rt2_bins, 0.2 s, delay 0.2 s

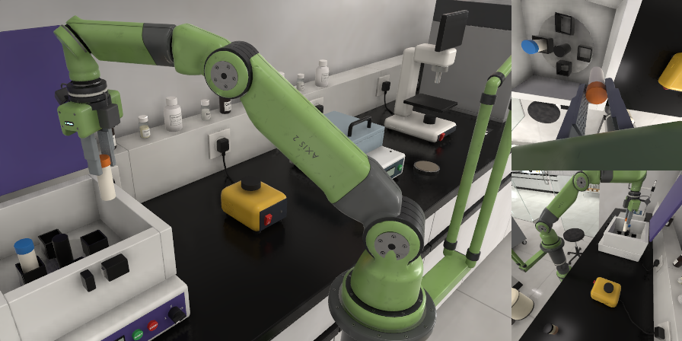R 466 231 282, -1 -1 -100, 45 -89 0, 28. Camera -243 508 654, 65 -60 -47, -68 -73 0

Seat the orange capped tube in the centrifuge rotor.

0 130 134 112 128 128 129 200
